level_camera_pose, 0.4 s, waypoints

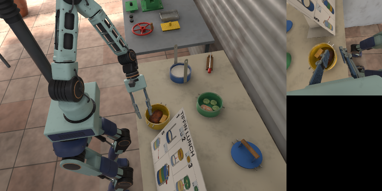R -96 856 595, 20 78 -59, -95 0 -31, 42. Base. Camera 945, -9 77 63, 99 12 0
R476714399520578441405500469042 B500500500

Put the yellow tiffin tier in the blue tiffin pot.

R477717398523577440406501466028
